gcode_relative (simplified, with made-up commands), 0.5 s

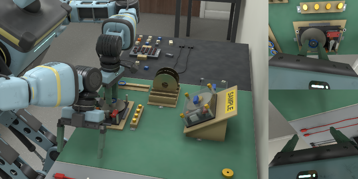R 429 -351 73, 0 -42 -91, 100 0 0, 110. L 429 -30 54, 0 1 -100, -26 -97 -1, 31. Base. Camera 774 -1112 765, -20 83 -51, 97 23 0

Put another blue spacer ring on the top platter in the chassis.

T2 G91 G1 X0.0 Y0.0 Z-10.5 A0.0 B0.0 C0.0 S21.5
